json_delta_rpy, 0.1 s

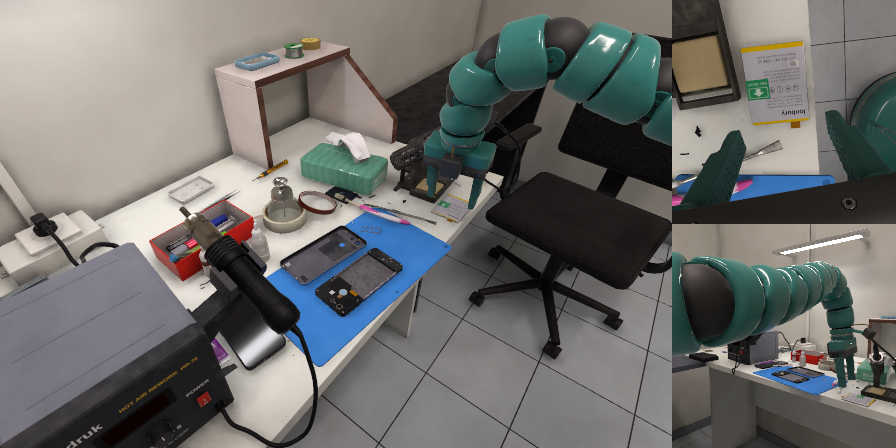R 638 186 56, 11 -10 -99, -62 -79 1, 70. Camera 75 454 472, 77 -6 -64, -9 -100 -2

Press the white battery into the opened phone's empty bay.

{"arm": {"position": {"x": 0.3, "y": -2.2, "z": -0.5}, "rotation": {"roll": 0.0, "pitch": -0.2, "yaw": -1.7}, "grip": 0.64}}
